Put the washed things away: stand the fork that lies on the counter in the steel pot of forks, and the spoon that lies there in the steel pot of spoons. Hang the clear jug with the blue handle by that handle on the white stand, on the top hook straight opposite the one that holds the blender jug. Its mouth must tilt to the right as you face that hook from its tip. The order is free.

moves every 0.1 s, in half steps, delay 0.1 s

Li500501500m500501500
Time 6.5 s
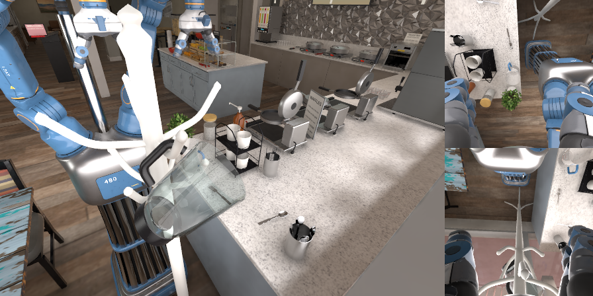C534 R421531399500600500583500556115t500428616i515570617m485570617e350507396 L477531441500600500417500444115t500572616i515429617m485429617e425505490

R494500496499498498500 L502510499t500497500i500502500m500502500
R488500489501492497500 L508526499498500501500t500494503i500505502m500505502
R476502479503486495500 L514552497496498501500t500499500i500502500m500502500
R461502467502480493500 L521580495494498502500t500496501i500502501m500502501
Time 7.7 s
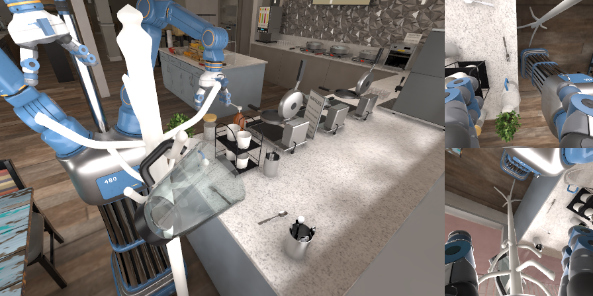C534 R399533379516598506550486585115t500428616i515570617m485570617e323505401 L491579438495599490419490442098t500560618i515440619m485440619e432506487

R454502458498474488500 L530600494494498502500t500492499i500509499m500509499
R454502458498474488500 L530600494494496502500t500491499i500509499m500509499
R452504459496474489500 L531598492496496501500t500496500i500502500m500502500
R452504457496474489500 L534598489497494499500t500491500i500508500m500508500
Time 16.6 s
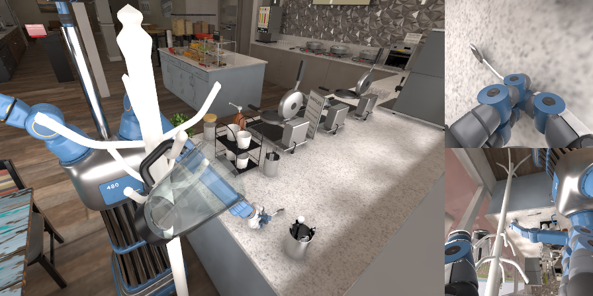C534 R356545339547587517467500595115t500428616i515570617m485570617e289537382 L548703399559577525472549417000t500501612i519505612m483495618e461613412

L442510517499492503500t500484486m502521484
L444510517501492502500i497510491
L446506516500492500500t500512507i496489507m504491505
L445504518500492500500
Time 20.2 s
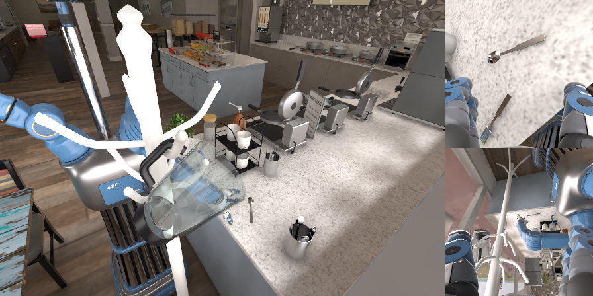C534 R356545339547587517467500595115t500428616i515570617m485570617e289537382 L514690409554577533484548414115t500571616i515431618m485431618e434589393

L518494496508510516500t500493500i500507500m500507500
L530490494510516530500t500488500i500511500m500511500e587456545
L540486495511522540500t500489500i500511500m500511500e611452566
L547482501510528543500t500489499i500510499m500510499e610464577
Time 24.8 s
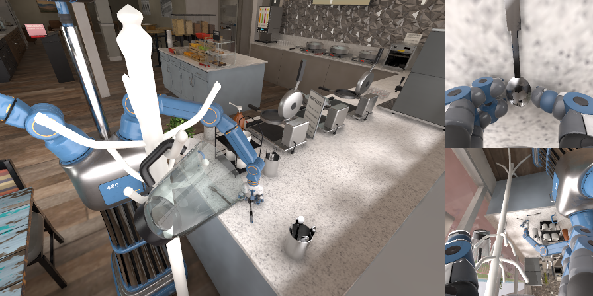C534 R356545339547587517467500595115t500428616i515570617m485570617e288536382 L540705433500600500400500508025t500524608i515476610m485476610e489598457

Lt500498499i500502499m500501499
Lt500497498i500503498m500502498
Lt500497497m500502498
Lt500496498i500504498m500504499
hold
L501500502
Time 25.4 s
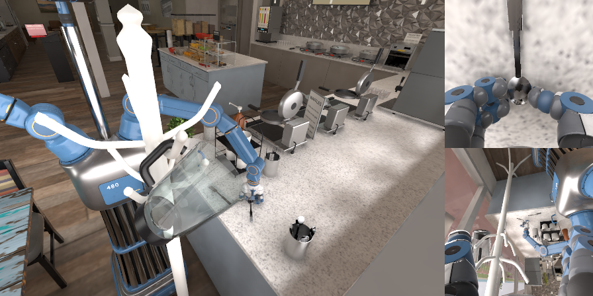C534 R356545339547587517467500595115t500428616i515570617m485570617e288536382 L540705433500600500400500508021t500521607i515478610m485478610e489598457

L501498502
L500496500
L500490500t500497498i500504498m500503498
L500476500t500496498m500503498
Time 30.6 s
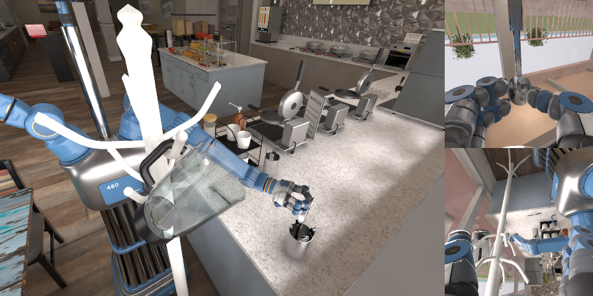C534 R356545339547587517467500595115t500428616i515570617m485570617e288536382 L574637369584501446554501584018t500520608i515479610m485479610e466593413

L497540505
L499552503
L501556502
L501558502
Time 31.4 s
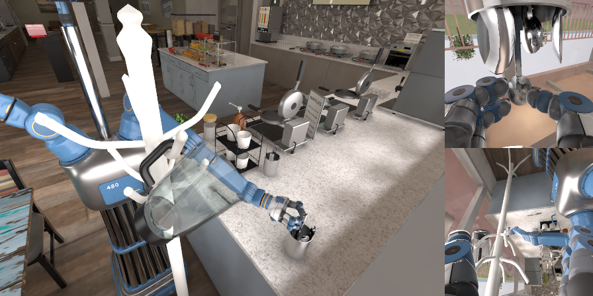C534 R356545339547587517467500595115t500428616i515570617m485570617e288536382 L574660369584501446554501584018t500520608i515479610m485479610e469615421

L499528503t500493495i500506497m500505497
L498512501t500497498i500502499m500502499
Lt500501500i500499500m500499500
Lt500502500i500498500m500498500
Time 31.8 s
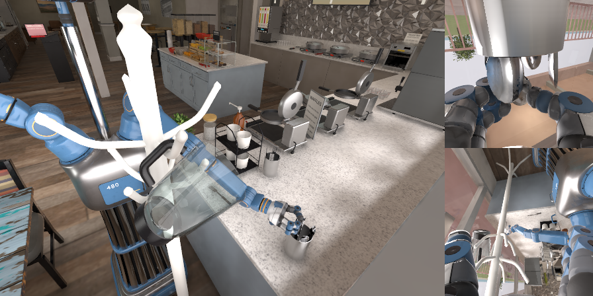C534 R356545339547587517467500595115t500428616i515570617m485570617e288536382 L574664369584501446554501584019t500520608i515479610m485479610e469620423

Lt500503500i500497500m500497500
Lt500505500i500496500m500496500
Lt500507500i500495499m500495499
hold
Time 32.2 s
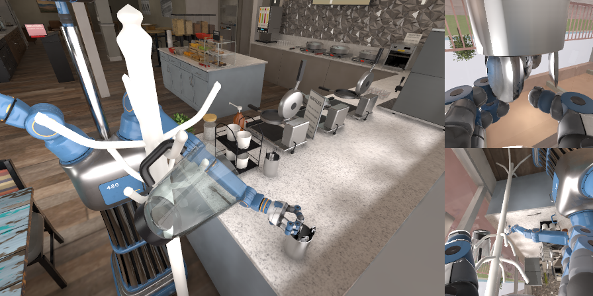C534 R356545339547587517467500595115t500428616i515570617m485570617e288536382 L574664369584501446554501584026t500525608i515476610m485476610e469620423

hold
hold
hold
hold
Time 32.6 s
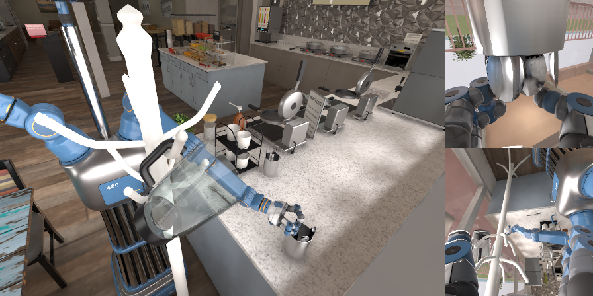C534 R356545339547587517467500595115t500428616i515570617m485570617e288536382 L574664369584501446554501584032t500528608i515473609m485473609e469620423

hold
hold
L500484500t500502500i500498500m500498500
L500464500
L498438501
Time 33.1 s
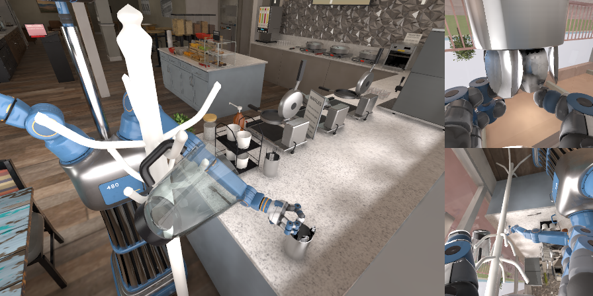C534 R356545339547587517467500595115t500428616i515570617m485570617e288536382 L574662369584501446554501584034t500529608i515473609m485472609e469618422

L491426505501500504500e480414452
L475444515506498513500e471402451
L457476529514496523500e466400455
L440510541519494532500e463404466
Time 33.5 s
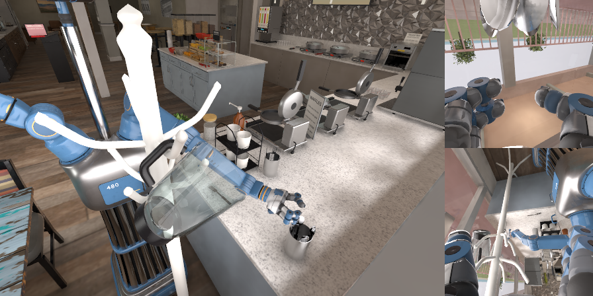C534 R356545339547587517467500595115t500428616i515570617m485570617e288536382 L568650372584511447553501585036t500530608i515471609m485471609e463595410

L428532549522490539500e465410476
L422544551523490543500
L420546550523492543500
L422546550525492542500
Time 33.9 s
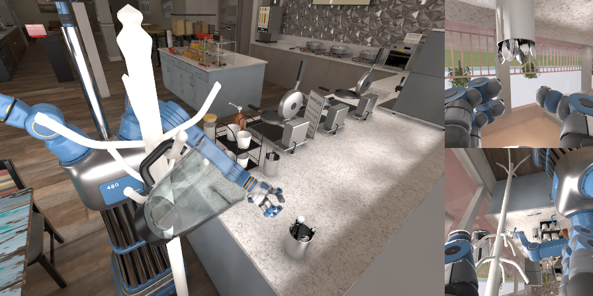C534 R356545339547587517467500594115t500428616i515570617m485570617e289537382 L552658383579544457547502588036t500530608i515471609m485471609e457576407

L422546551525490542500
L422546551525490542500
L420546552525490542500
L422544551525490542500
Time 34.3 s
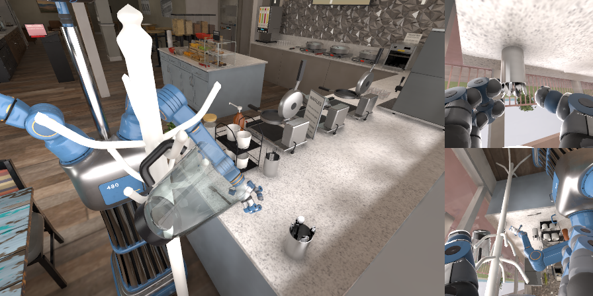C534 R356545339547587517467500595115t500428616i515570617m485570617e289537382 L534667394563573473540499592036t500530608i515471609m485471609e456564411

L423544553527490542500
L423546553527490542500
L425544553525492542500
L429540558523496539500
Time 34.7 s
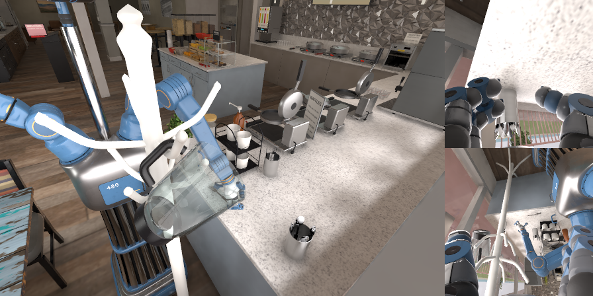C534 R356545339547587517467500595115t500428616i515570617m485570617e289537382 L517677406539592493534493594036t500530608i515471609m485471609e461559419

L433536565520502535500
L439534571517508530500
L446528577513514527500
L450524584510520524500
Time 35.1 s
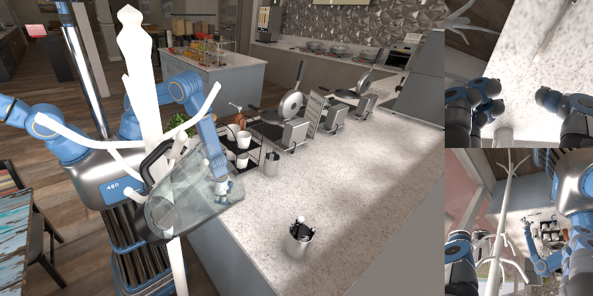C534 R356545339547587517467500595115t500428616i515570617m485570617e289537382 L504684421517599504542489590036t500530608i515471609m485471609e470558430

L456518589504526520500
L459516592499532515500
L464514594496534514500
L469518589497532511500
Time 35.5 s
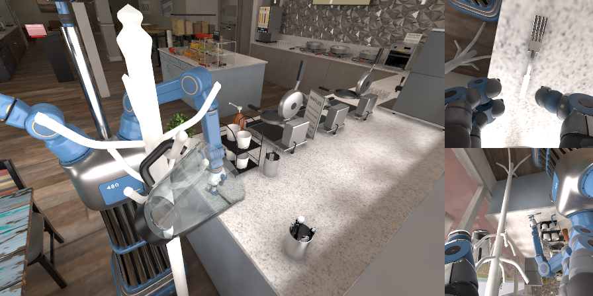C534 R356545339547587517467500594115t500428616i515570617m485570617e289537382 L496688438506600503560494580037t500530608i515471609m485471609e476558440

L473524577497528509500
L481540551498518507500
L491552524499508503500
L496546508
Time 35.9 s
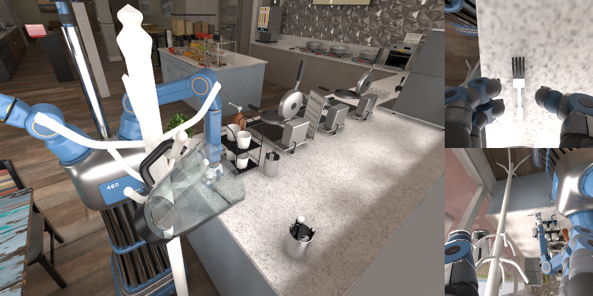C534 R356545339547587516467500595115t500428616i515570617m485570617e289537382 L491695452501600500573499568037t500530608i515471609m485471609e482562452

L499530503500500500500
L501514502
hold
hold
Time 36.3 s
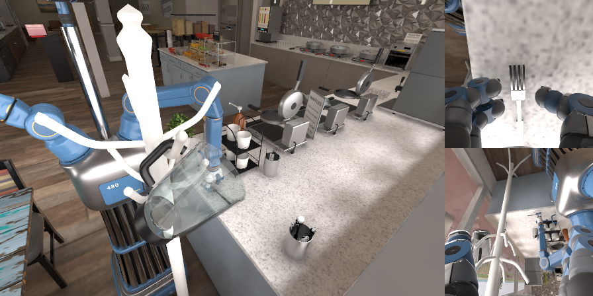C534 R356545339547587517467500595115t500428616i515570617m485570617e289537382 L491701453501600500573499568037t500530608i515471609m485471609e484569450

hold
L501508497500502500500
L501516497500504500500
L502516499
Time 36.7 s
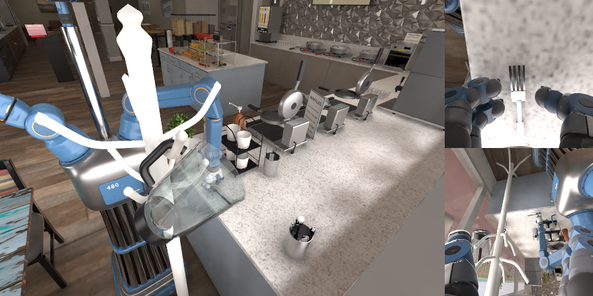C534 R356545339547587517467500595115t500428616i515570617m485570617e289537382 L491703453501600500574499567037t500530608i515471609m485471609e484571450

L502514499
L500512500
L500508500
hold
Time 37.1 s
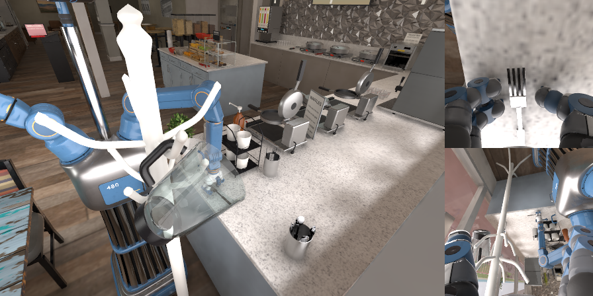C534 R356545339547587517467500595115t500428616i515570617m485570617e289537382 L491705453501600500575499567037t500530608i515471609m485471609e485574449

hold
Lt500497500i500503500m500503500
Lt500495500i500505500m500505500
Lt500495500
Lt500495500i500505500m500505500
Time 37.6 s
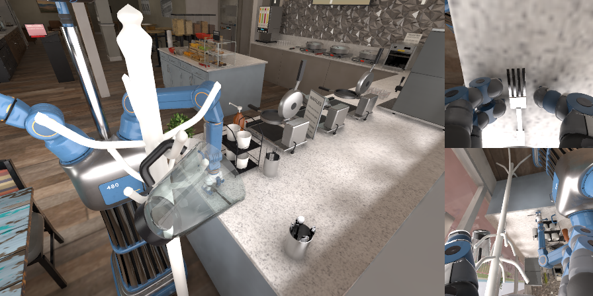C534 R356545339547587517467500595115t500428616i515570617m485570617e289537382 L491705453501600500575499567030t500527608i515474609m485474609e485574449

Lt500495500i500505500m500505500
Lt500495500i500505500m500505500
Lt500495500i500505500m500505500
Lt500495500i500505500m500505500
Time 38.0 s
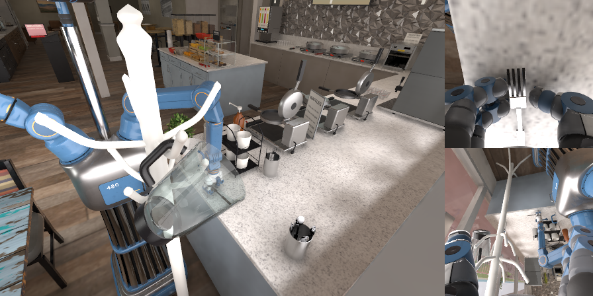C534 R356545339547587517467500595115t500428616i515570617m485570617e289537382 L491705453501600500575499567020t500522608i515479610m485479610e485574449

Lt500495500i500505500m500505500
Lt500495500i500505500m500505500
Li500506500m500501500
Lt500498498i500502498m500502498
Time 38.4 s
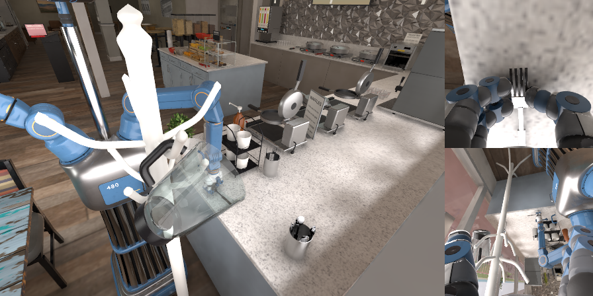C534 R356545339547587517467500595115t500428616i515570617m485570617e289536382 L491705452501600500575499567012t500518609i515483611m485482611e485574449

Lt500498497i500503497m500503497
Li500502497
Lt500496498i500504497m500504498
L501500502
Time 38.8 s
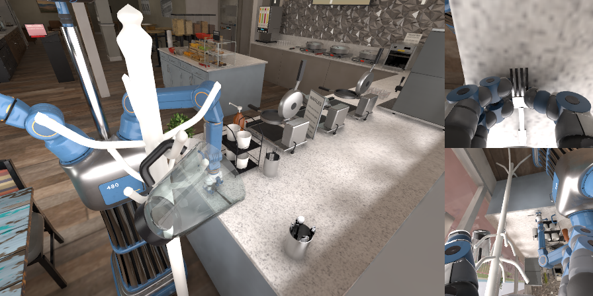C534 R356545339547587517467500595115t500428616i515570617m485570617e289537382 L491705452501600500575499567012t500517607i515483610m485483609e485574449

L501498502
L500494500t500495498i500505498m500505498
L500488500
L500476500t500494496i500505497m500505497
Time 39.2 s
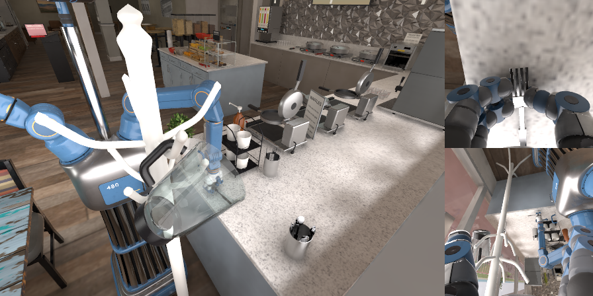C534 R356545339547587517467500595115t500428616i515570617m485570617e289537382 L491704453501600500575499567011t500517608i515484610m485484610e484572449

L498466501
L498460501t500493495i500506497m500506497
L500458500
L500468500t500492494i500506496m500506496
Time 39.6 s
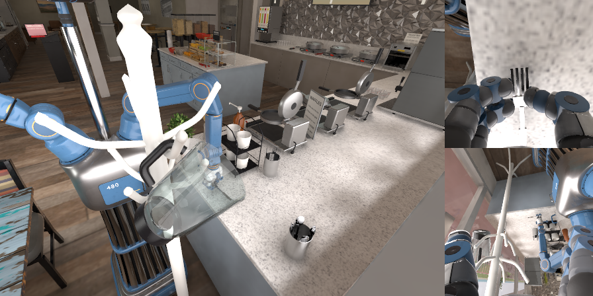C534 R356545339547587517467500595115t500428616i515570617m485570617e289537382 L491695453501600500575499567011t500517608i515484610m485484610e483564452

L500480500
L500490500t500491493i500507495m500507495
hold
hold
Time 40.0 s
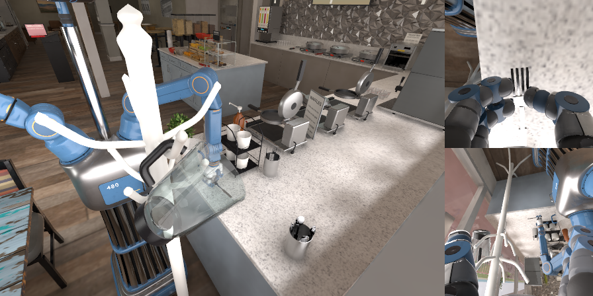C534 R356545339547587517467500595115t500428616i515570617m485570617e289537382 L491693452501600500575499567010t500517608i515484610m485484610e482562454

L511486503506506498500
L525472506515514493500
L544452511525524487500
L557436513535532484500
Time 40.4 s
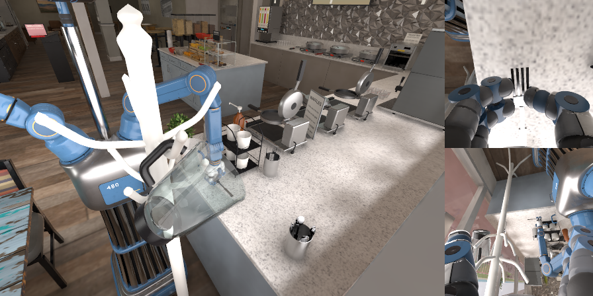C534 R356545339547587516467500595115t500428616i515570617m485570617e289537382 L497687454506599510581489558010t500517608i515484610m485484610e478557447

L565426512541536484500
L568424513544536485500e453474436
L568424515544536487500
L566426516547534490500
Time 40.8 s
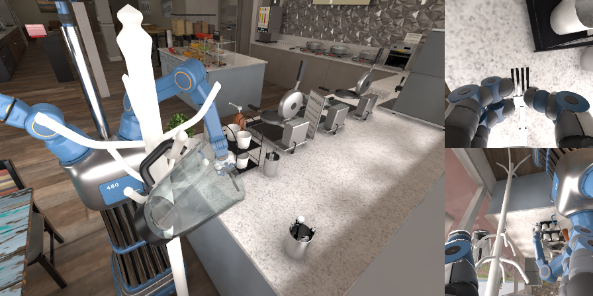C534 R356545339547587516467500595115t500428616i515570617m485570617e288536382 L511671457523590536590466527010t500517608i515484610m485484610e468550435

L569428517548532492500
L569428517549530494500t500490493i500506497
L570428521549528496500
L570430525548526499500
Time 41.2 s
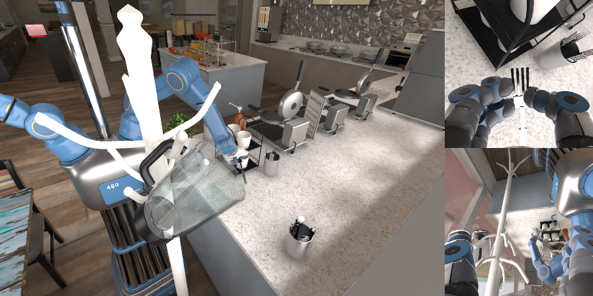C534 R356545339547587517467500595115t500428616i515570617m485570617e288536382 L526655461537572559591460492010t500517608i515484610m485484610e465550430

L570432531548522499500
L572434533548520499500
L573436537547518501500
L573438541547514501500
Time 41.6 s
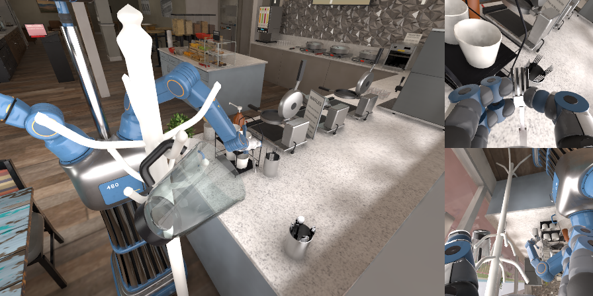C534 R356545339547587517467500595115t500428616i515570617m485570617e288536382 L542640468547548574588468464010t500517608i515484610m485484610e467555428

L575442547544512500500
L576442550544512500500
L577442552544510500500
L574444551542508501500
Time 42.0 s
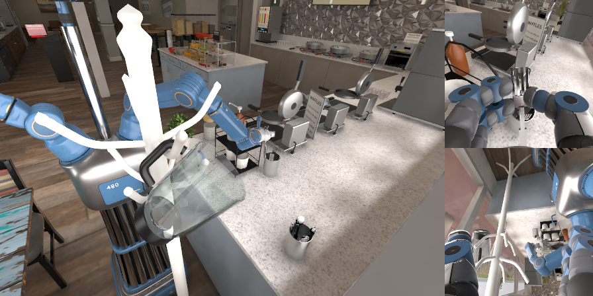C534 R356545339547587517467500595115t500428616i515570617m485570617e288536382 L559627478553521582585484449010t500517608i515484611m485484610e472565429

L571456548540506501500
L563476542537504502500
L539524529522504501500
L515566514508502499500
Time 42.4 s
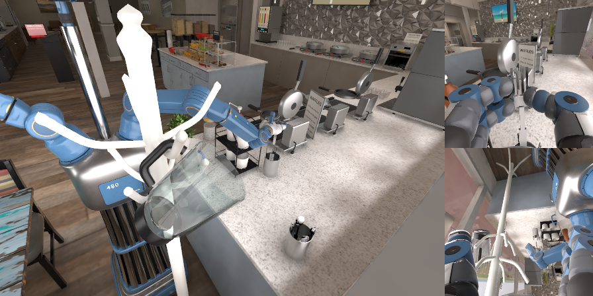C534 R356545339547587517467500595115t500428616i515570617m485570617e288536382 L571621487555502583583499445010t500517608i515484611m485484610e478574432

L503570503
L500550500
L498526501
hold
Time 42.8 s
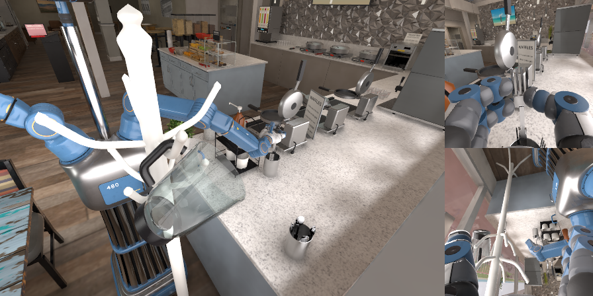C534 R356545339547587517467500595115t500428616i515570617m485570617e288536382 L572635487556500583583500444010t500517609i515484611m485484610e481588434

L499500503
hold
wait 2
L500504500
L500512500
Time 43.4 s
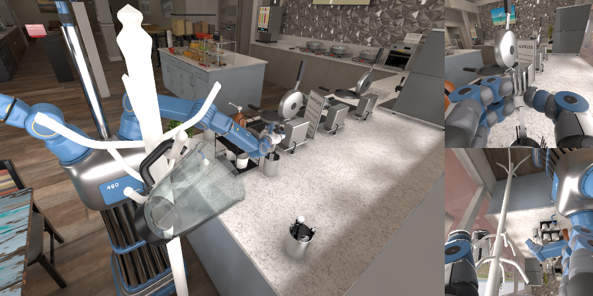C534 R356545339547587517467500595115t500428616i515570617m485570617e288536382 L572635488556500583583499444010t500517609i515484611m485484610e481588434

L500524500
L500532500
L500542500
L499546503t500490492
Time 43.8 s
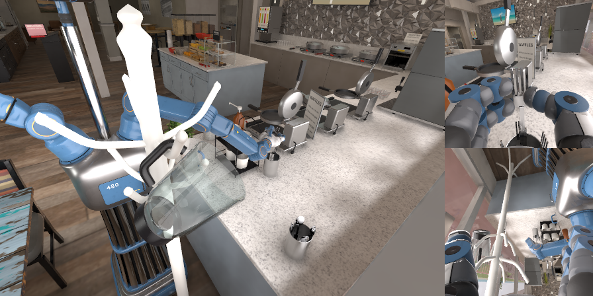C534 R356545339547587517467500595115t500428616i515570617m485570617e288536382 L573641487556500583583500444010t500517609i515484611m485484610e482594435

L499548503
L500548500
L500548500
L498546501
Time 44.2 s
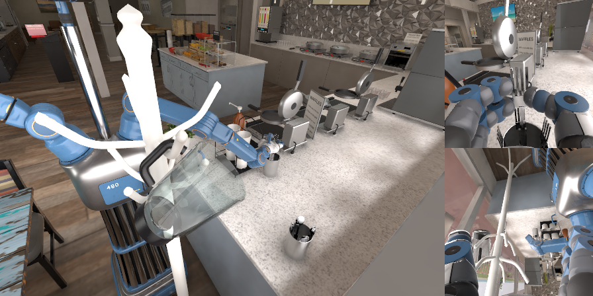C534 R356545339547587517467500595115t500428616i515570617m485570617e288536382 L573652488556500583583499444010t500517609i515484611m485484610e482604438

L498534501
L501520502t500492494i500505497m501505497
L500508500t500497498i500502499m500502499
Lt500501500i500499500m500499500
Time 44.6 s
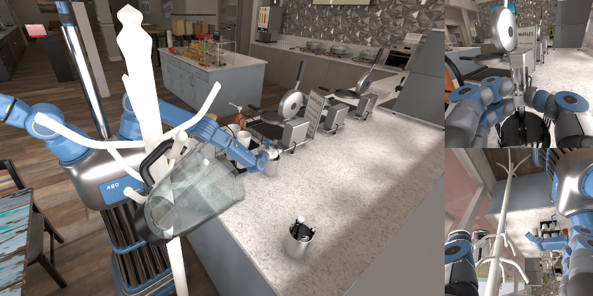C534 R356545339547587517467500595115t500428616i515570617m485570617e288536382 L573658488556500583583499444010t500517609i515484611m485484610e482609440

Lt500502500i500498500m500498500
Lt500503500i500497500m500497500
Lt500505500i500495500m500495500
Lt500508499i500492499m500492499
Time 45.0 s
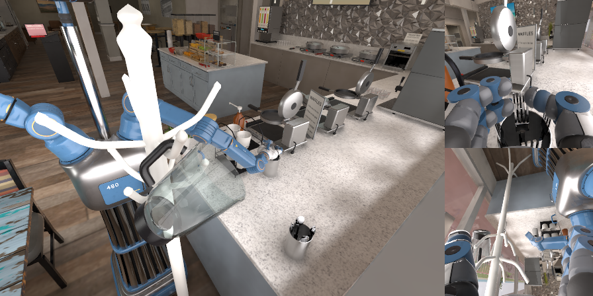C534 R356545339547587517467500595115t500428616i515570617m485570617e288536382 L572658488556500583583499444014t500519609i515482611m485482610e482609440

Lm500494499
Li500495499
hold
Lt500501500i500499500
